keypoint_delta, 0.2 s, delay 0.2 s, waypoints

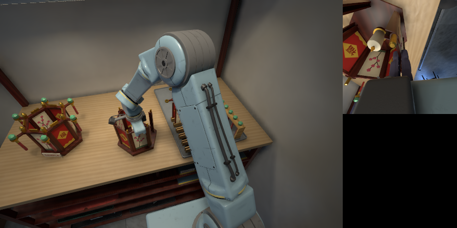R -151 581 461, 0 100 0, 42 0 -91, 4. Base. Camera 747, 0 72 69, 100 0 0

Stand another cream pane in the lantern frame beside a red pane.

R500500501497500508504500489 B500501500
